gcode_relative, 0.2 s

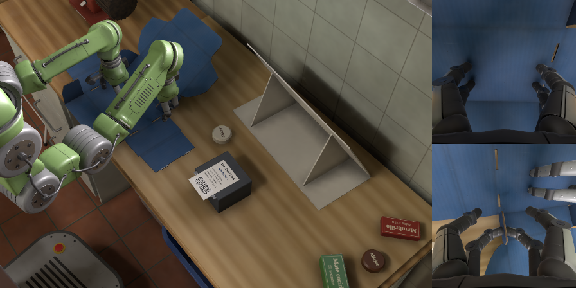R 553 -111 78, 4 24 -97, 17 96 24, 75, tips 18 -46 147, 18 46 147, -18 7 139, -18 -7 140. L 519 45 25, 1 0 -100, 18 98 0, 112, tips 19 64 147, 18 -64 147, -18 -64 146, -18 64 147. Base. Camera -92 -913 1298, 43 39 -82, 67 -75 0

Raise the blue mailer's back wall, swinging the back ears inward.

T1 G91 G1 X-18.0 Y3.3 Z-2.7
T2 G91 G1 X0.0 Y0.0 Z0.0 A0.0 B0.0 C0.0 S96.9
T2 M100 (thumb) -1.3 0.7 0.1
